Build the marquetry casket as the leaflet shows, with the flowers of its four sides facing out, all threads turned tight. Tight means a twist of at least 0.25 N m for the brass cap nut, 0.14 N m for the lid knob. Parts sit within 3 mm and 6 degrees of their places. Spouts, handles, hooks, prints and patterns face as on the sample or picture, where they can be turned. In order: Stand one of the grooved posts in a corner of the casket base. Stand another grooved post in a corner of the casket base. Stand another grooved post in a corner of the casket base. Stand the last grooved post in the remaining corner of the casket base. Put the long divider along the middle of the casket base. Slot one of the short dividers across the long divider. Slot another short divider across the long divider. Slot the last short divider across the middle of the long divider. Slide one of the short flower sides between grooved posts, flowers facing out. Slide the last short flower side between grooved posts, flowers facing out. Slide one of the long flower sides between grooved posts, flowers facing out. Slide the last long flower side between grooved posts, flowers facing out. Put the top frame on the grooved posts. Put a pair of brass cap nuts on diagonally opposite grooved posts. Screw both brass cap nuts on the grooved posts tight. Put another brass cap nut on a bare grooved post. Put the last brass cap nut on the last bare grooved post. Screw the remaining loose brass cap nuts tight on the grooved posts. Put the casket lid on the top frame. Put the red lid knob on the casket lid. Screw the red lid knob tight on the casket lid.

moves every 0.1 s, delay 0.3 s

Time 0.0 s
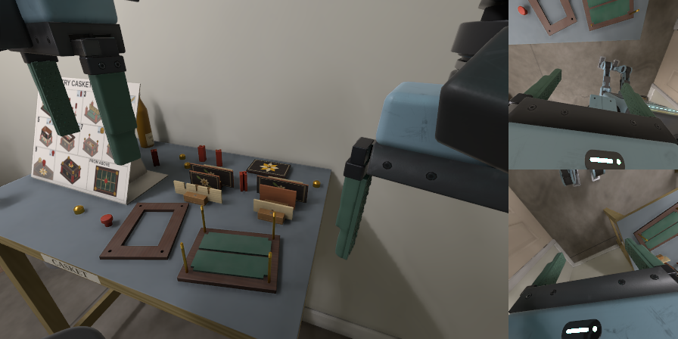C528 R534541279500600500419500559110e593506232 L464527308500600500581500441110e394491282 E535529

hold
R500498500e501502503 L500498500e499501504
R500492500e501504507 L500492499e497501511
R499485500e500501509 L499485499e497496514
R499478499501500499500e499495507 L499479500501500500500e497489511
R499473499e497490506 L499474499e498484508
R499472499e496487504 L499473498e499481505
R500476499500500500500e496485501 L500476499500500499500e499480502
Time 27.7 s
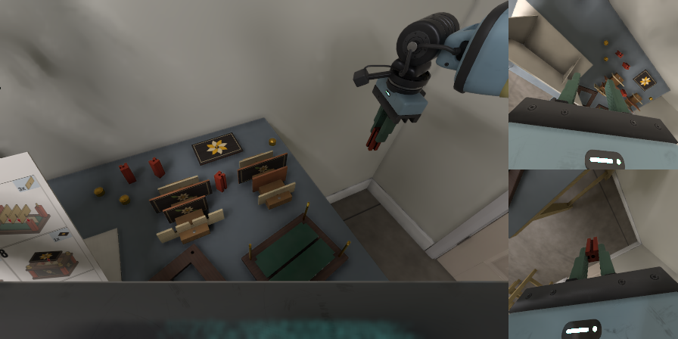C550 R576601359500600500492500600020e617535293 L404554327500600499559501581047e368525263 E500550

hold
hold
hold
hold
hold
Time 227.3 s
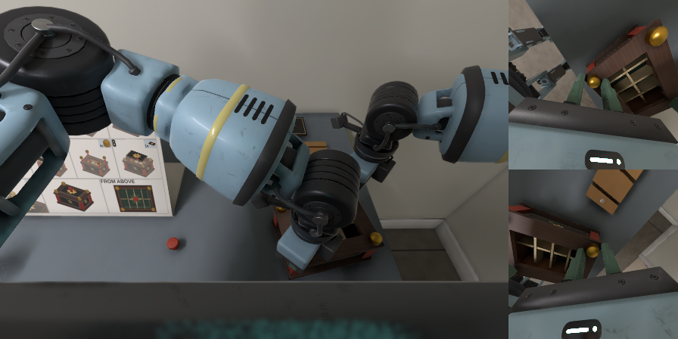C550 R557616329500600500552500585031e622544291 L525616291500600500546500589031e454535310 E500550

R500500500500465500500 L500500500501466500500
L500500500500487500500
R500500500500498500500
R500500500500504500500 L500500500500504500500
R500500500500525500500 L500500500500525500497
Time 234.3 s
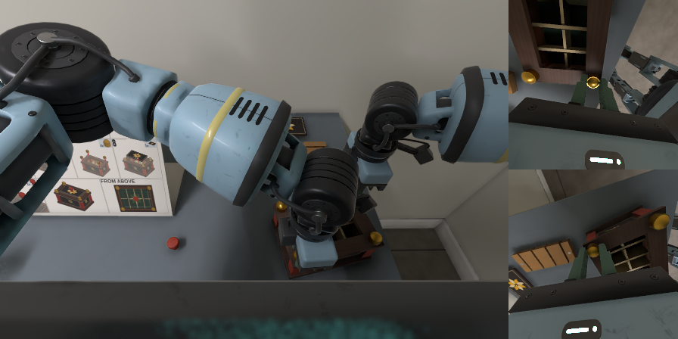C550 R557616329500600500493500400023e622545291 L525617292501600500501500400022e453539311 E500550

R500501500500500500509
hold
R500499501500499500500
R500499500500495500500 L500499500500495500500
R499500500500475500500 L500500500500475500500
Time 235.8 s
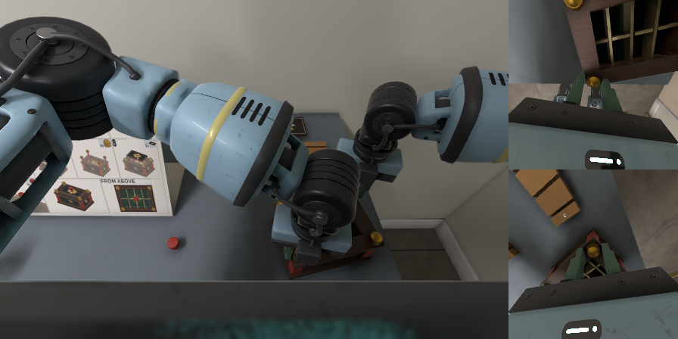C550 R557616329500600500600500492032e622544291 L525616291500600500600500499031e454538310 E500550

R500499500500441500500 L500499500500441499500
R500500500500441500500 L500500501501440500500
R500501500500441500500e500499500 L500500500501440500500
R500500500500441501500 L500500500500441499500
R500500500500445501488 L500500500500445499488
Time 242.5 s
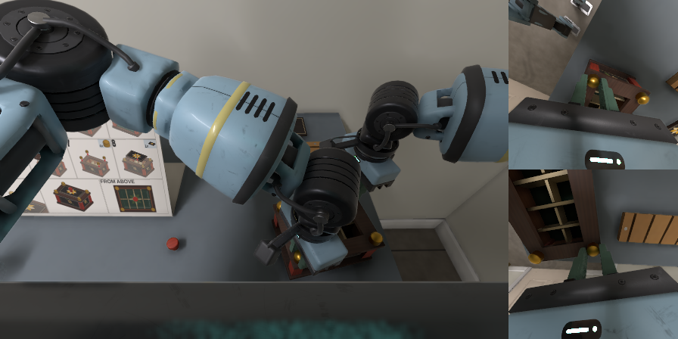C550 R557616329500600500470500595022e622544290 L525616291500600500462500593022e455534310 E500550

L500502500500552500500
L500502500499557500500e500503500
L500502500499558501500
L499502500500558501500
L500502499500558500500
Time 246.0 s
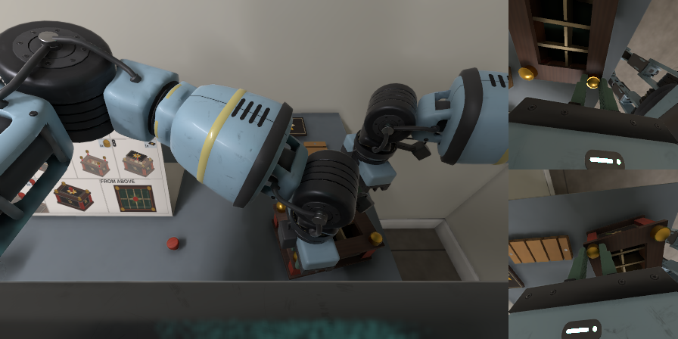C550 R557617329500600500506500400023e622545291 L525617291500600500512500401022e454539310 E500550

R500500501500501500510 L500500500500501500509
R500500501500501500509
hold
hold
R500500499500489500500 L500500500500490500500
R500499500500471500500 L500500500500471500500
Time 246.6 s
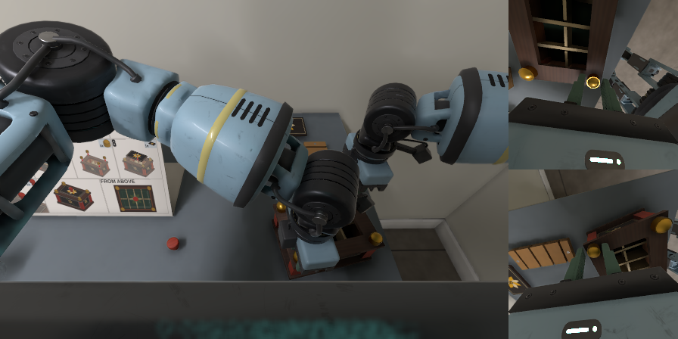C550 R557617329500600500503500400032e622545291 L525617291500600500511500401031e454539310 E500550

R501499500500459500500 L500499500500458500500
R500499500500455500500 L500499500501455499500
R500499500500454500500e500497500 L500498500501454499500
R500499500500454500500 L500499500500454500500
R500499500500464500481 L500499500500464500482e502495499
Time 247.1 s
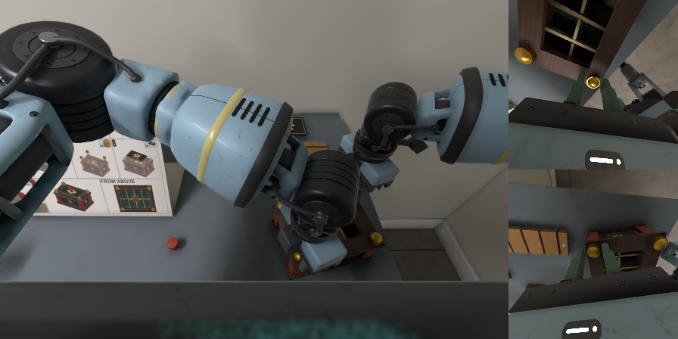C550 R557616329500600500546500411032e622545290 L525617291500600500553500415031e453539310 E500550

R500500500500482500500 L500500500500482500500
hold
hold
L500500500
hold
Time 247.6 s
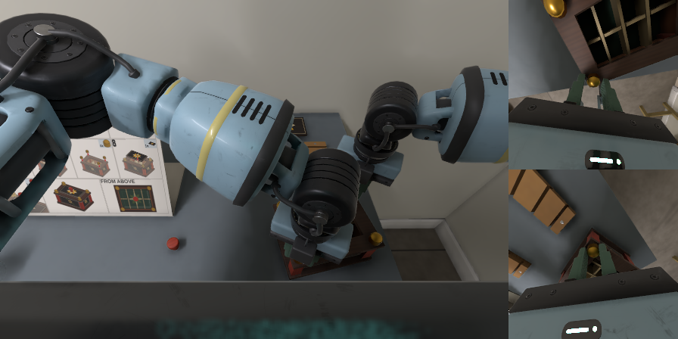C550 R557616329500600500588500452021e622544291 L525616291500600500591500459031e454537310 E500550

hold
hold
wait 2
L500500500500525500500
L500500500500545500500
L500500500500534500500
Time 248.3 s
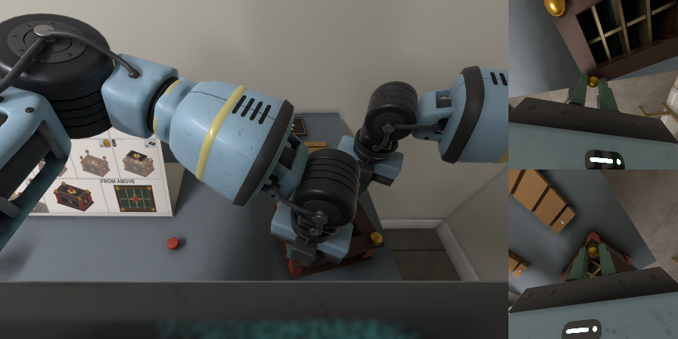C550 R557616329500600500588500452021e622545291 L525616291500600500591500459022e454537310 E500550

hold
L501500500500504500500
hold
hold
L501500500500518500500
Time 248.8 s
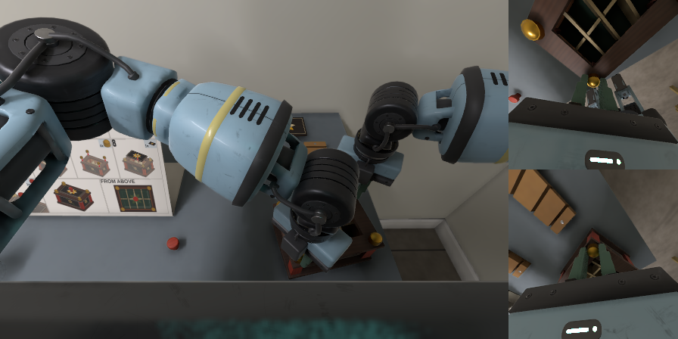C550 R557616329500600500587500451021e622545290 L525616291500600500566500425021e453538310 E500550

L501500500500532500500
L501500499500525500500
L500500499500511500500
hold
hold
L500500499499519500500
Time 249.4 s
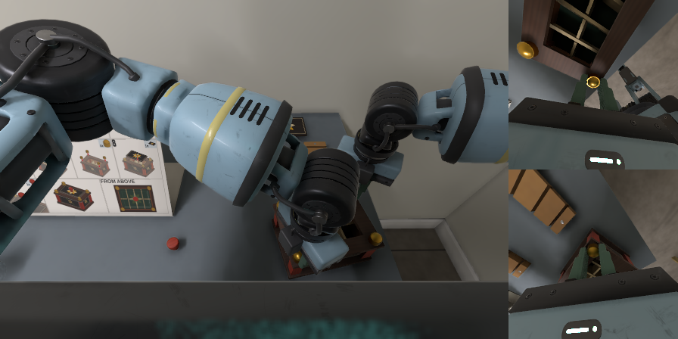C550 R557616329500600500587500451021e622544290 L525616291500600500542500409022e453539310 E500550

L500500499499532500500
L501500499500525500500
hold
hold
hold
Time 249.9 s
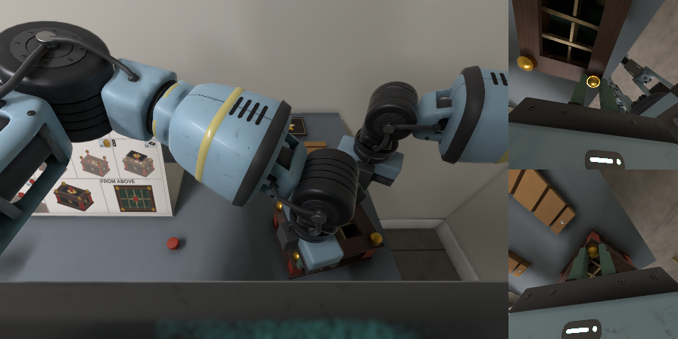C550 R557616329500600500587500452021e622544290 L525616291500600500516500401023e453539310 E500550

R500500500500524500500
R500500500500545500500e500499500
R500500500500535500500
hold
R499500500500505501500
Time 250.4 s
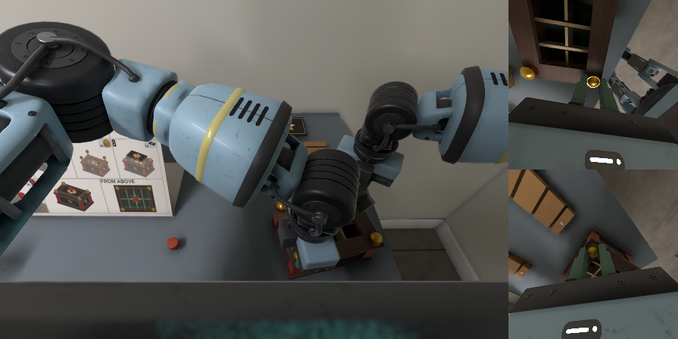C550 R557616329500600500575500434021e622544290 L525616291500600500512500401022e453539310 E500550

hold
hold
R499500500500518500500
R499500500500532500500
R499500501500525500500
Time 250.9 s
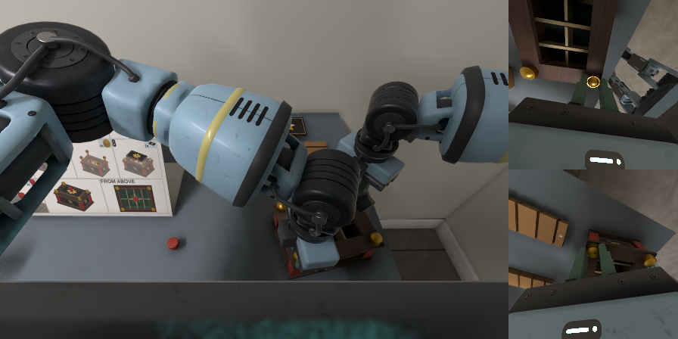C550 R557616329500600500560500420022e622544290 L525616291500600500511500401022e453539310 E500550

hold
R499500501500503501500
hold
R499500501501504501500
R499500501501518500500
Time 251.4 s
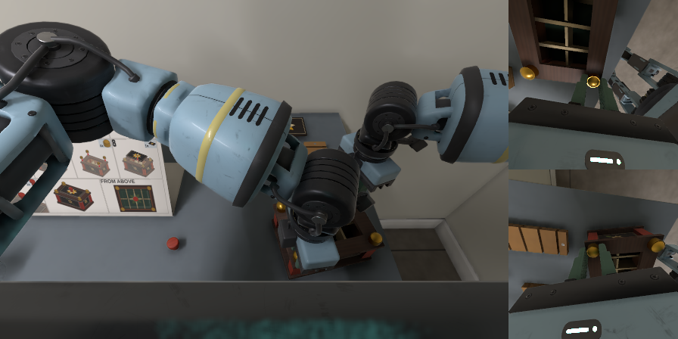C550 R557616329501600500534499406022e622545291 L525616291500600500512500401022e453539311 E500550

R499500501500530500500e500498500
R499500501500523500500
hold
R500500501
hold
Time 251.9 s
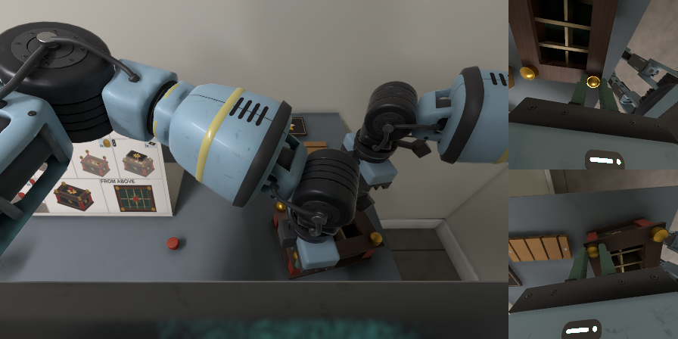C550 R557616329500600499507499400021e622545291 L525616291500600500512500401022e453539311 E500550

R500500501501502501515 L500500500499501500514
hold
R500500500500501500500 L500500500500500500500
hold
hold
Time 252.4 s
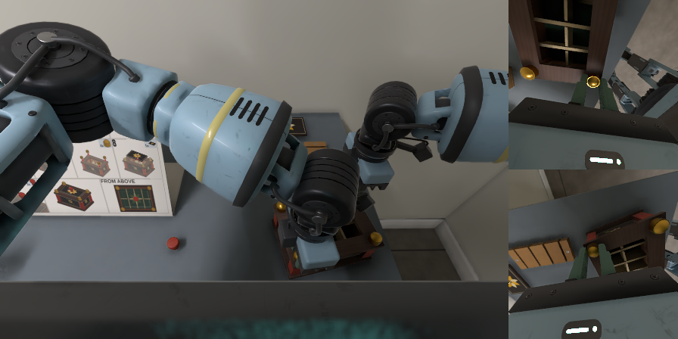C550 R557616329500600500504500400035e622545290 L525616291500600500511500401035e453539311 E500550

hold
R500499500 L500499500
R500492500 L500492500
R500483500500498500540 L500483500
R500476500500491500540 L500475500
R500474500500484500540 L500473500e498482498
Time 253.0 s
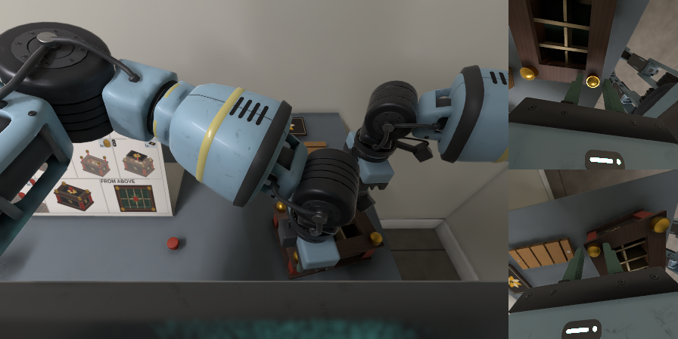C550 R557615329500600500503500400036e622544290 L525615291500600500511500401036e453539310 E500550

R500476500500480500540 L500480500
R501482500500481500531 L500489500
R501489500500488500500 L500495500
R500497500
hold
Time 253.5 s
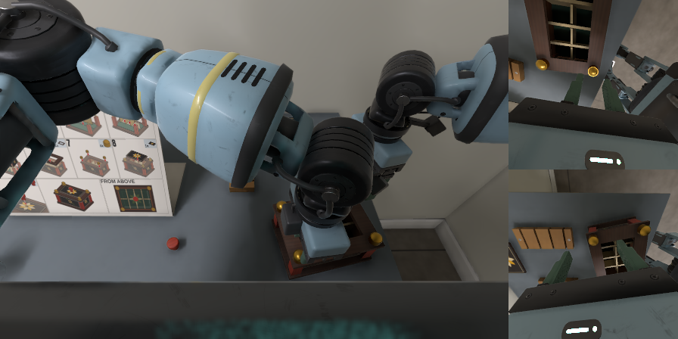C550 R557602329500600500530500405097e623539289 L525604291500600500511500401036e452532310 E500550

hold
B501501501
B508505511
B520513528
B532521545
B539526555
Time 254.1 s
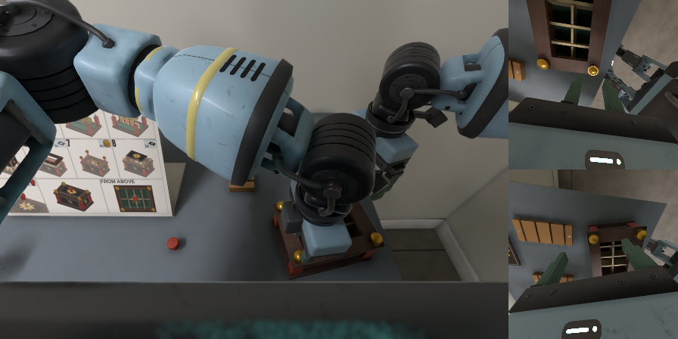C550 R557601329500600500534500406100e622539291 L525604291500600500511500401036e450531310 E500550

B539527555
B533522546
B520513529
hold
hold
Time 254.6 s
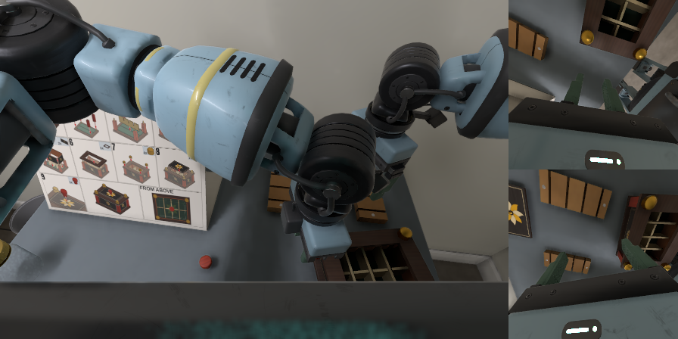C550 R557602329500600499534499406100e621539291 L525604290500600500511500401036e450531309 E500550

hold
hold
hold
hold
hold
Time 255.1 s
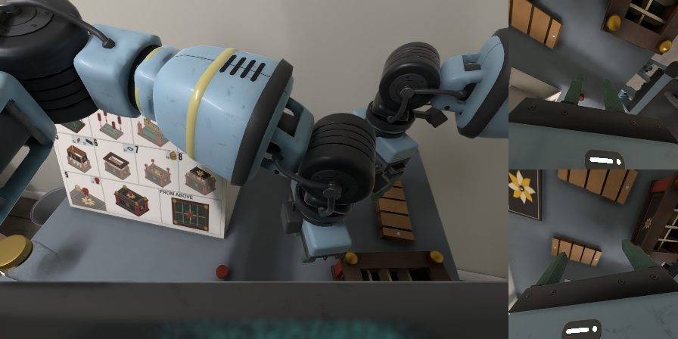C550 R557601329500600500534500406100e622539290 L525604291500600500511500401036e451532310 E500550

hold
R505505509500485500500
R509510520500469500500
R510512523500463500500
R511512523500462500500
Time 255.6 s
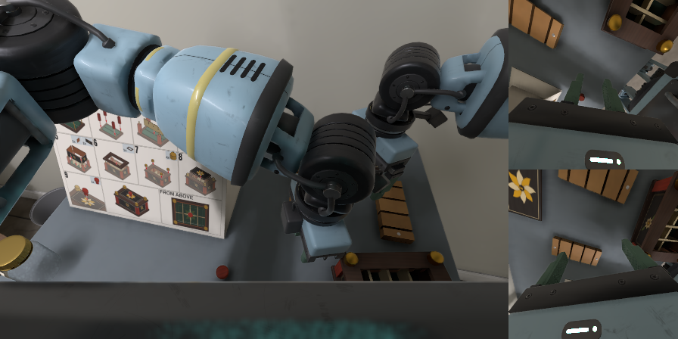C550 R557601329500600500536500407100e623539290 L525604291500600500511500401036e452531310 E500550

R511512523501462500500
R511511523501463500500
R511511522500463500500e494503505
R511512522500462500500
R510511523501462500500
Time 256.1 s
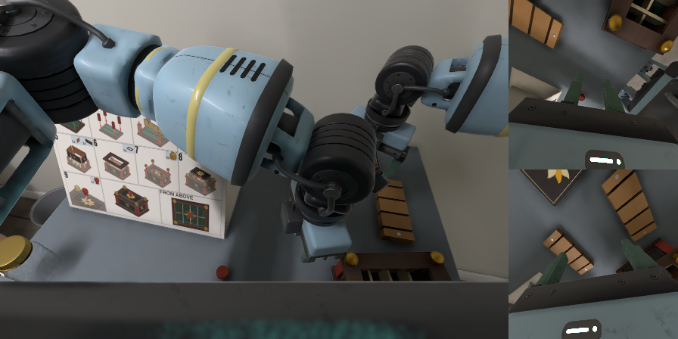C550 R563608342500600500587500451100e621544292 L525604291500600500511500401036e452531310 E500550

R511512523501463500500
R511511522500463500500
R511511522500462500500
R511511523501462500500
R510512523501463500500
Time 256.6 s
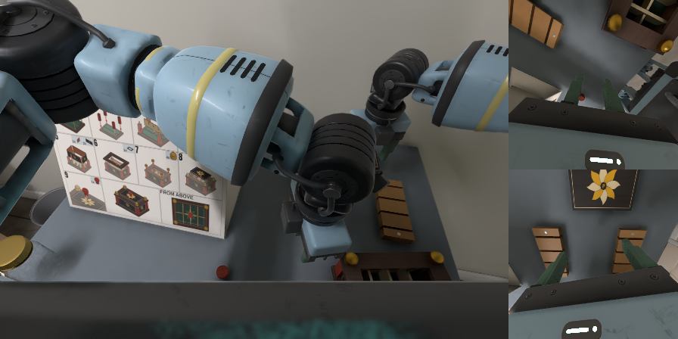C550 R569614354500600500598500518100e617547295 L525604291500600500511500401036e452531310 E500550

R511511523500463500500
R511512523500462500500
R511511523501462500500
R510511521501464500500
R508508516500473500500
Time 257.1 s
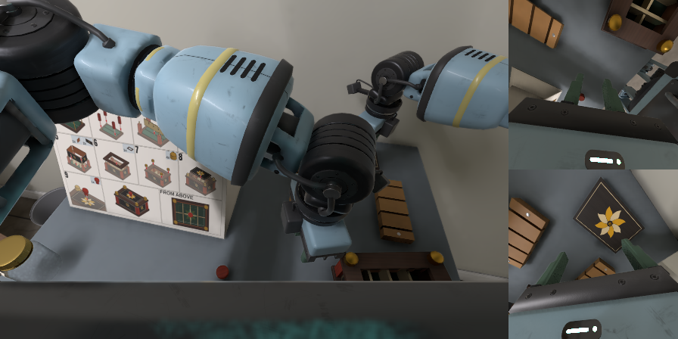C550 R575620366500600500564500577100e610552299 L525604291500600500511500401036e452531310 E500550

R504505510500484500500
R502502504501492499500
R501500501
R501500500500500500500
hold
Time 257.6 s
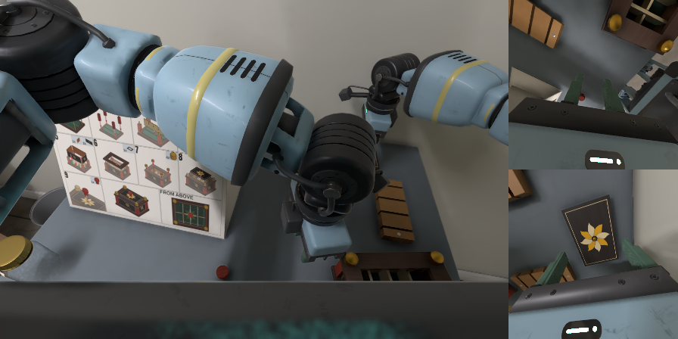C550 R579625374499600500521500598100e603555302 L525604291500600500511500401036e452531309 E500550

hold
R496509501
R493518502
R495523502
R498520501
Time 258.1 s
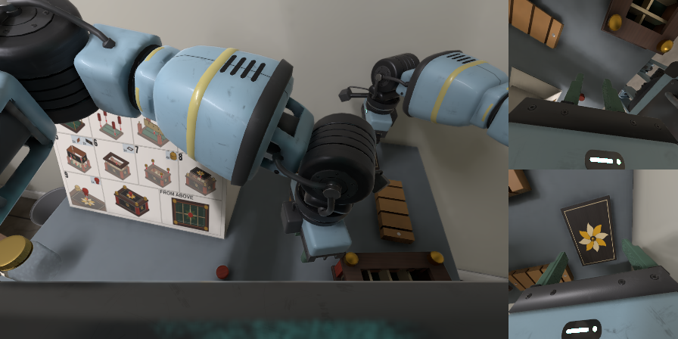C550 R579625375500600500520500598100e603556303 L525604291500600500511500401036e452531310 E500550

R499514501
R499507500
hold
hold
hold
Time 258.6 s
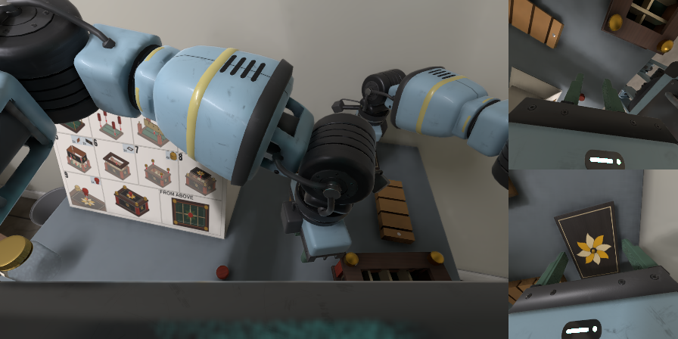C550 R577635375500600500520500598100e599560304 L525604291500600500511500401036e452531310 E500550

R501500500500500500460
R500500500500500500460
R500500500500500500460
R500500500500500500490
R500500500500500500490
R500500500500500500490
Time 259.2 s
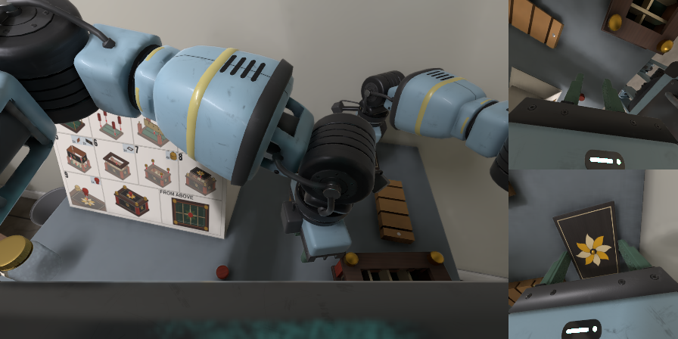C550 R577635375500600500520500598087e599561304 L525604291500600500511500401036e452531310 E500550

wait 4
R500491500 L500500500500500500514
R500481500
R500472500
R500472500
R500482500e503487500
R500494500
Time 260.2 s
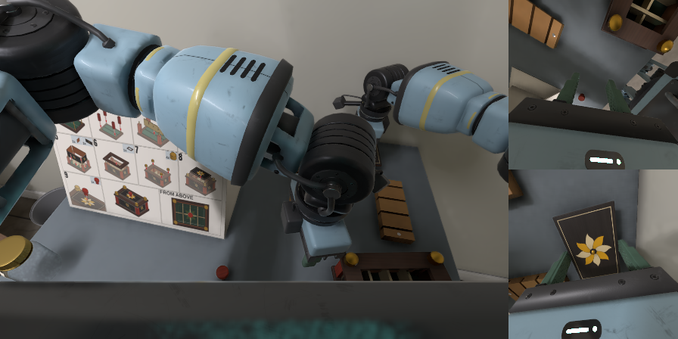C550 R577628375500600500520500598087e601557303 L525604291500600500511500401050e452531310 E500550

hold
hold
hold
B496496494
B488489485
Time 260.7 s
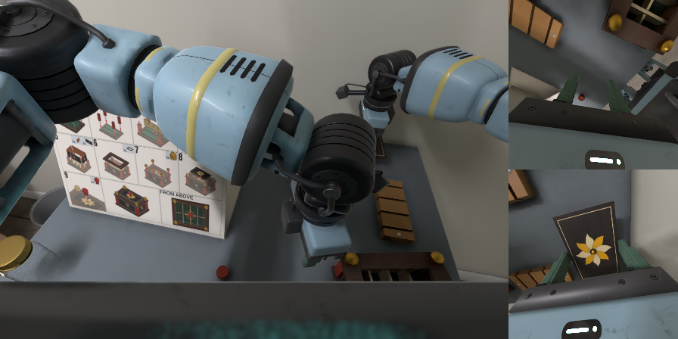C550 R577623375500600500520500598087e602554303 L525604291500600500511500401050e452531309 E500550

B480481474
B474474466
B470470460
B468469458
B469471460
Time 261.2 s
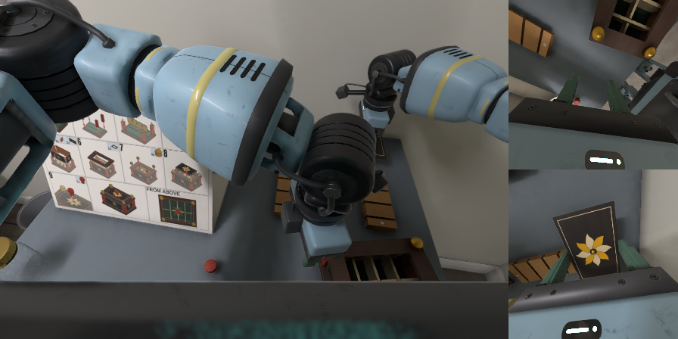C550 R577623375500600500520500598087e602554303 L525604291500600500511500401050e452531309 E500550

B472474464
B478479471
B485486480
B493494490
hold
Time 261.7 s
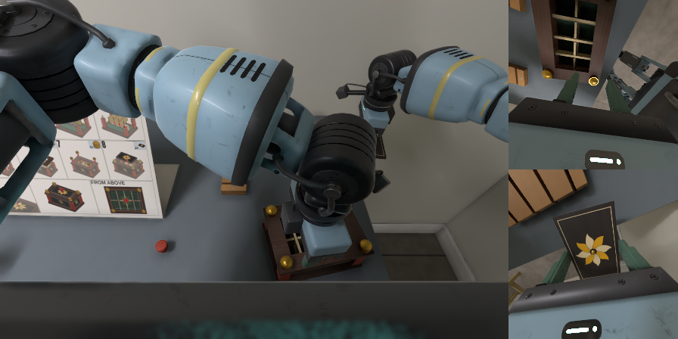C550 R577623376499600500520500598087e601554304 L525604291500600500511500401050e451532310 E500550

hold
hold
hold
hold
hold
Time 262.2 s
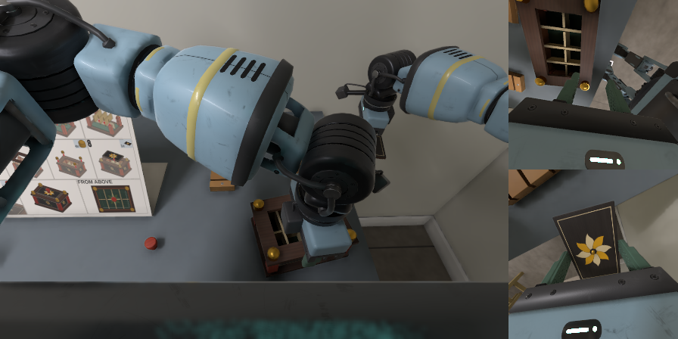C550 R577623375500600500520500598087e602554303 L525604291500600500511500401050e452531309 E500550

hold
R488485486500497500500 L478500504500486500500
R477470471500493500500 L456500508500472500500
R470464462500491500500 L444499509500465500500
R466470458499491500500 L442500509500463500500
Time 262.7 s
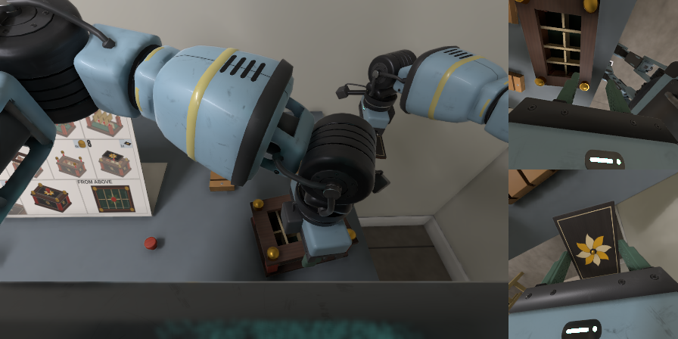C550 R575621373500600500518500598087e604552302 L522604291500600500519500402050e448531309 E500550

R465479456499491500500 L442500510500463500500e441493490
R464487454499491500500 L443500510500463500500e441493485
R463494452499491500500 L443500510500463500500e442495480
R461497451499491500500 L442501510500463501500
R460499450499491500500 L444506509500463501500
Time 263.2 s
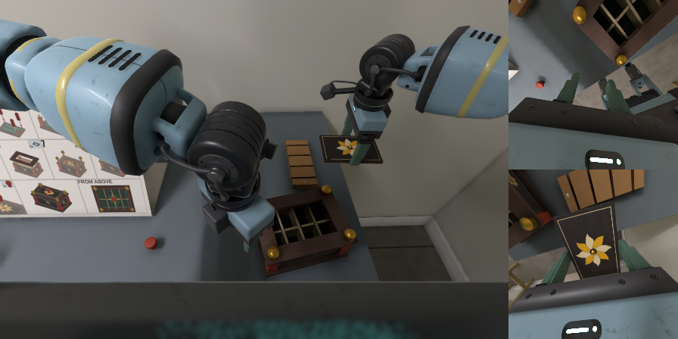C550 R557608351500600500501500600087e613544297 L491604297501600500576499435050e417528306 E500550

R460500450499491501500 L447512509500463500500
R462500451500491501500e486496508 L451521508500463500500
R463501453500491500500 L455530507500463501500
R470506462499493500500 L458537507500463501500
R479514474499495500500 L461540507500464500500e476522479
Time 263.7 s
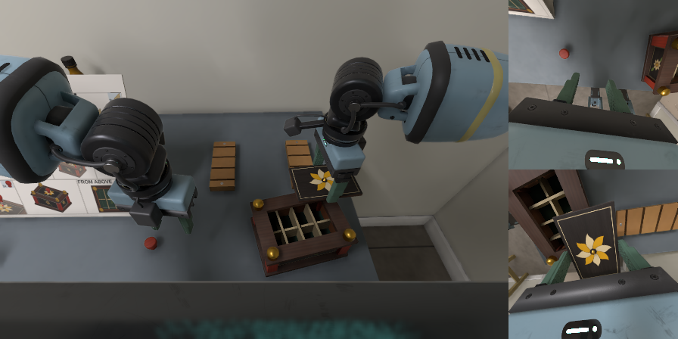C550 R537607325500600500485500599087e609543300 L462609302501600500600499500050e388532292 E500550

R489513487 L472530505500474500500
R497507495 L486515503501487501500
L496505501501495501500
R501501500
L500500500
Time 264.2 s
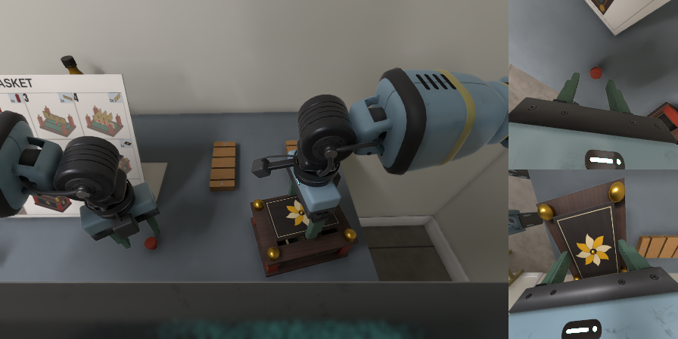C550 R527612313500600500477500597087e603545303 L446625305500600500587500550050e377541282 E500550

hold
hold
hold
R502503499 L504509501
R502507499 L507519502
R502509499 L506525501500501500500
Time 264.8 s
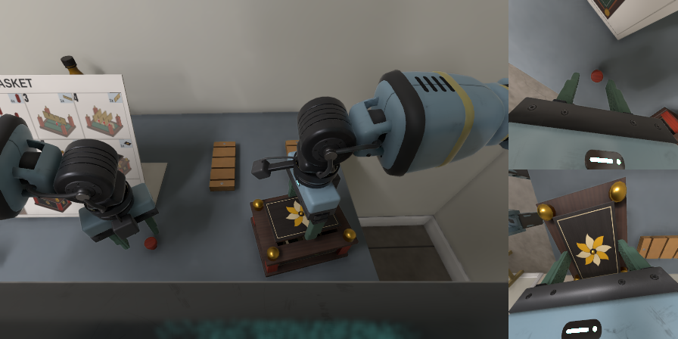C550 R527612313500600500477500597087e603545303 L445625305500600500586500551050e377541282 E500550

R501508500 L502525501
R500507500 L500519500
R500506500 L500512500
R500504500 L500505500
L500502500
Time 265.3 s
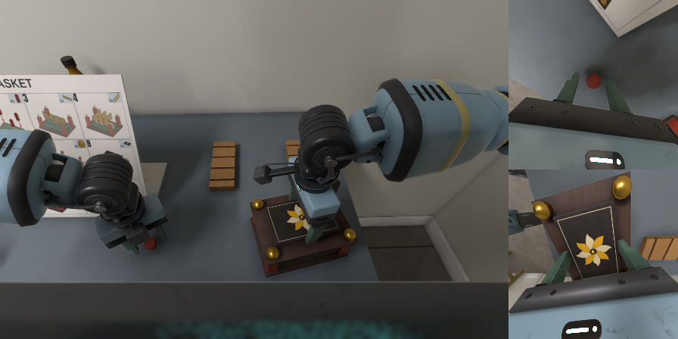C550 R528616313500600500477500597087e603547303 L447636306500600500586500551050e380547286 E500550

hold
L500502500499500500460
L500502500499500500460
L499502500500500501460
L498502499500500501471
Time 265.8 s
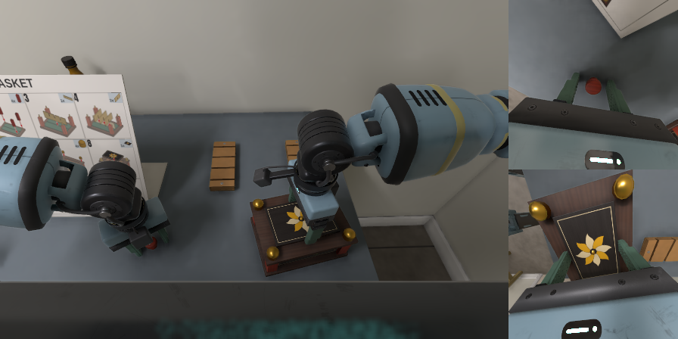C550 R528617313500600500477500597087e603548303 L448637306501600500586499550050e381548287 E500550

hold
hold
R500500500 L498493499
R500500500500500500513 L499483499499499501500e498488498
L502472500500496500500e498483497
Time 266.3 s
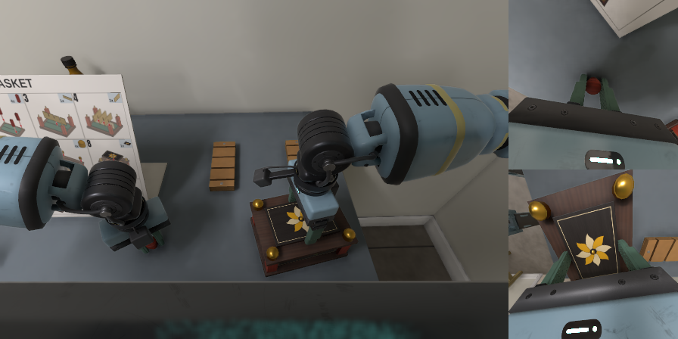C550 R528617313500600500477500597087e603548303 L448637306501600500586499550024e381548287 E500550

L506468500500492500500
R500500499 L512470501500481500500
R500498500 L517473501500471500500
R500491500 L520476501500465500500
R502484503 L522476502500463500500e515488512
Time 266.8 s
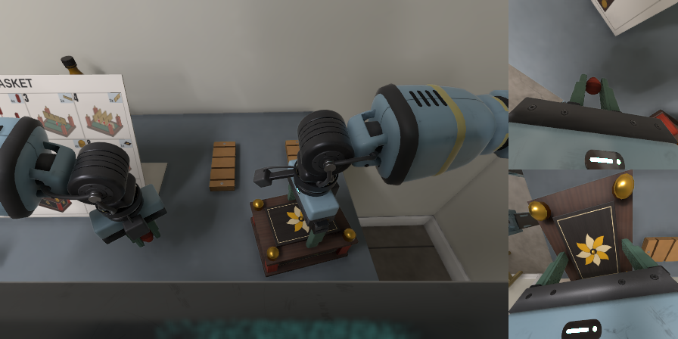C550 R528617313500600500477500597100e603548303 L450624306500600500578500563024e380541286 E500550

R508481517 L522476501500463500500e516486513
R517482533 L522476501501463500500e516486512
R523486545 L522479501500462500500e517488512
R526486553 L524479503500462500500e519487511
R528489554 L526485502500463500500e522490513
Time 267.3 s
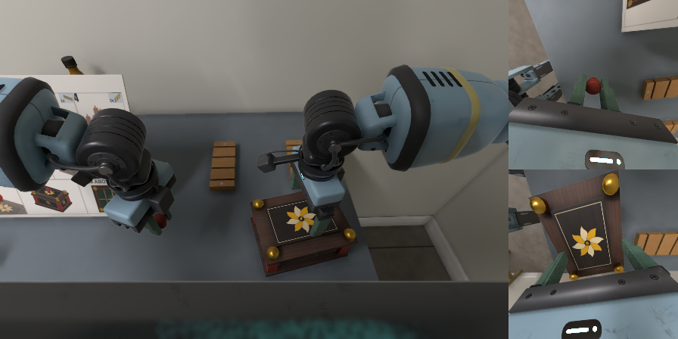C550 R531610319500600500477500597100e606544302 L461611306500600500522500598024e388535292 E500550

R527489555 L528490502501463500500e525492515
R527490555 L529496502500463500500e527494516
R526490552 L531498502500463499500
R517493534 L532499502501462499500
R507498514 L532500501501462500500
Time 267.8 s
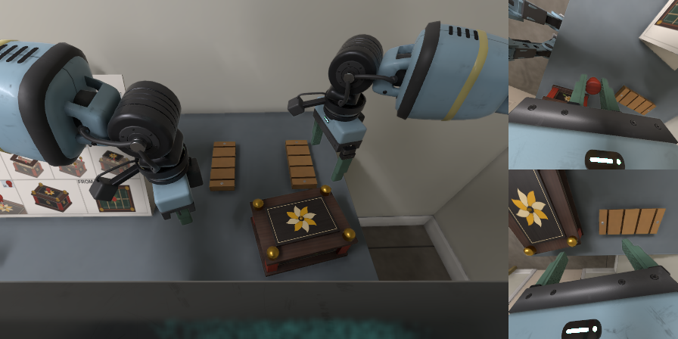C550 R546603349500600499477501597100e607542301 L475604307500600500454500589024e401530300 E500550

L532500501500463500500
L532500502500463500500
R499500500 L532500502501462500500e533495508
L532500502501462500500e533494506
L532501502501463499500e532496505
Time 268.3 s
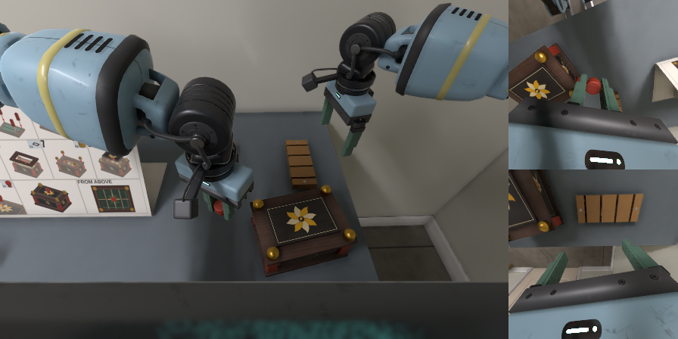C550 R551601358500600500477500597100e605542302 L493604308500600500408500538024e418529307 E500550

L531502502500463499500e532498504
L531504502500463500500
L531505502500463500500
L531508501500463499500
L531508502501462499500
